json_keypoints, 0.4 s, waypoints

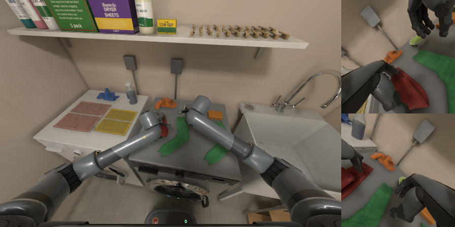R 599 -109 958, 0 1 -100, 100 2 0, 37, tips 16 20 123, 26 74 125, 6 74 125, -15 74 121. L 580 64 912, 8 -1 -100, -99 13 -8, 96, tips 17 12 122, 29 -102 125, 6 -106 125, -18 -107 121. Base. Head 0 46. Camera 131 0 1476, 70 0 -72, 0 -100 0
{"right": {"points": [599.1, -110.0, 1078.0, 570.4, -109.3, 958.0, 627.8, -107.9, 958.0], "thumb": [16.3, 20.0, 123.5], "index": [26.0, 74.0, 124.5], "middle": [5.6, 73.9, 124.9], "ring": [-15.0, 74.1, 121.4]}, "left": {"points": [570.4, 65.9, 1031.4, 522.9, 71.9, 907.0, 637.5, 56.8, 916.6], "thumb": [17.1, 12.4, 121.9], "index": [28.6, -101.5, 124.9], "middle": [5.6, -106.3, 124.8], "ring": [-18.0, -106.8, 121.5]}, "base": [0.0, 0.0, 0.000], "head": [0.001, 0.799]}

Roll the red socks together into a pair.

{"right": {"points": [599.2, -109.9, 1077.9, 570.5, -109.2, 957.9, 628.0, -107.8, 957.9], "thumb": [16.4, 20.4, 123.5], "index": [25.7, 73.4, 124.5], "middle": [5.6, 73.3, 124.9], "ring": [-14.7, 73.6, 121.4]}, "left": {"points": [563.2, 66.1, 998.4, 518.5, 71.8, 873.0, 632.9, 56.9, 885.2], "thumb": [17.4, 11.8, 122.3], "index": [29.0, -104.7, 124.0], "middle": [5.6, -105.8, 124.9], "ring": [-18.1, -105.7, 121.5]}}
